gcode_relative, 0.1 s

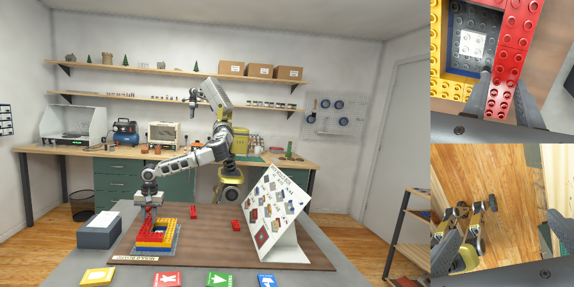R 296 -359 1282, 0 0 -100, 0 -100 0, 110. L 356 568 893, 1 0 -100, 100 4 1, 30. Base. Camera 118 1319 1379, -2 -98 -18, -100 1 7

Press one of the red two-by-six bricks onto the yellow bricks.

T2 G91 G1 X0.0 Y0.0 Z2.0 A0.0 B0.0 C0.0 S20.4
